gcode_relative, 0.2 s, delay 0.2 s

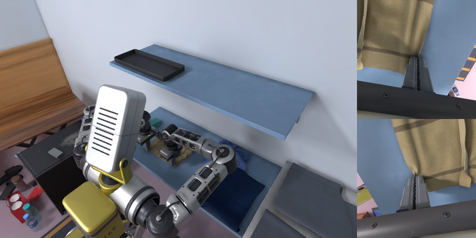R 359 22 16, 0 0 -100, 100 0 0, 2. L 350 196 16, -1 0 -100, -100 1 1, 2. Base. Camera -152 -477 873, 59 51 -63, 64 -76 -3

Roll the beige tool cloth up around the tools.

T1 G91 G1 X1.7 Y0.2 Z10.5 A0.0 B0.0 C0.0 S0.0
T2 G91 G1 X2.9 Y0.0 Z11.4 A0.0 B0.0 C0.0 S0.0
